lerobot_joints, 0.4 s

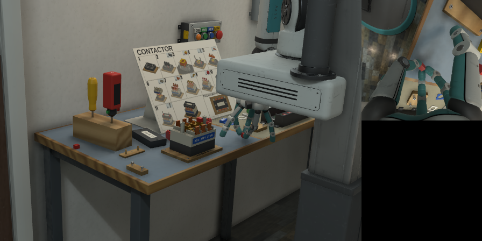R joints 41 44 131 73 11 -85, 353 -195 29, 13 12 -98, 87 -49 6, 13, tips 0 -14 146, 89 -29 145, 9 12 146, -8 12 146, -90 -29 145. Torso joints 784. Base. Camera -519 1077 548, 64 -71 -30, -73 -68 4
{"j1.pos": 41.0, "j2.pos": 44.2, "j3.pos": 131.5, "j4.pos": 73.0, "j5.pos": 10.7, "j6.pos": -84.7, "grip.pos": 8, "thumb_x.pos": 0.0, "thumb_y.pos": -14.1, "thumb_z.pos": 146.1, "index_x.pos": 88.8, "index_y.pos": -28.6, "index_z.pos": 145.1, "middle_x.pos": 8.6, "middle_y.pos": 12.1, "middle_z.pos": 146.3, "ring_x.pos": -8.4, "ring_y.pos": 11.9, "ring_z.pos": 146.3, "little_x.pos": -89.9, "little_y.pos": -29.3, "little_z.pos": 144.7, "t1.pos": 783.7, "forward.pos": 0.0, "left.pos": 0.0, "turn_left.pos": 0.0}

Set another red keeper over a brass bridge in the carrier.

{"j1.pos": 49.6, "j2.pos": 46.0, "j3.pos": 133.6, "j4.pos": 97.9, "j5.pos": 22.1, "j6.pos": -114.6, "grip.pos": 0, "thumb_x.pos": 0.0, "thumb_y.pos": -7.2, "thumb_z.pos": 142.1, "index_x.pos": 88.9, "index_y.pos": -28.6, "index_z.pos": 145.1, "middle_x.pos": 5.4, "middle_y.pos": 6.5, "middle_z.pos": 143.3, "ring_x.pos": -5.1, "ring_y.pos": 6.8, "ring_z.pos": 143.3, "little_x.pos": -88.7, "little_y.pos": -29.3, "little_z.pos": 144.9, "t1.pos": 783.7, "forward.pos": 0.0, "left.pos": -0.1, "turn_left.pos": 0.0}
